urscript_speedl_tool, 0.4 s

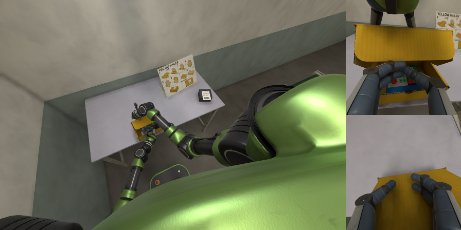R -264 808 458, -17 90 41, 91 -2 41, 31, tips 0 -24 146, 12 24 146, -12 25 146. L -199 824 363, -31 31 90, 95 0 32, 0, tips 0 5 139, 12 -4 139, -12 -7 142. Base. Camera 972, 0 87 50, 100 0 0

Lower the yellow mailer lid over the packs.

speedl(in_tool([-0.035, 0.000, 0.021, 0.00, 0.00, 0.00]), a=5) # right
rq_move(194) # right
set_thumb([0.000, 0.000, 0.000]) # right
set_index([0.000, 0.000, 0.000]) # right
set_middle([0.000, -0.004, 0.002]) # right
speedl(in_tool([-0.056, 0.001, 0.027, 0.00, 0.00, 0.00]), a=5) # left
rq_move(206) # left
set_thumb([0.000, 0.000, 0.000]) # left
set_index([0.000, -0.025, 0.009]) # left
set_middle([0.000, 0.000, 0.000]) # left
set_base([0.000, 0.000, 0.000])
